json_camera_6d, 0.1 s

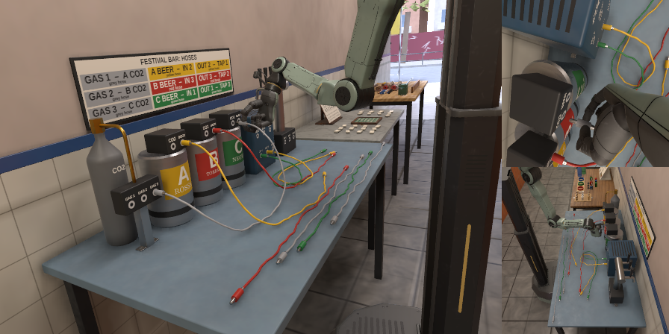R -28 -159 1305, -73 54 -41, 26 78 57, 1, tips 22 41 129, 27 69 131, 8 54 75, -14 52 67. Base. Camera 1309, -9 -95 -31
{"arm": {"position": [-0.028, -0.159, 1.305], "rotation": [-0.630, -0.311, 0.712, 0.256, 0.782, 0.568], "gripper": 0.001, "thumb": [0.022, 0.041, 0.129], "index": [0.027, 0.069, 0.131], "middle": [0.008, 0.054, 0.075], "ring": [-0.014, 0.052, 0.067]}, "base": [0.000, 0.000, 0.000]}

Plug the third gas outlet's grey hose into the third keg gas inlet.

{"arm": {"position": [-0.028, -0.159, 1.305], "rotation": [-0.629, -0.310, 0.712, 0.257, 0.782, 0.567], "gripper": 0.000, "thumb": [0.024, 0.052, 0.124], "index": [0.027, 0.057, 0.124], "middle": [0.008, 0.054, 0.075], "ring": [-0.014, 0.052, 0.067]}, "base": [0.000, 0.000, 0.000]}
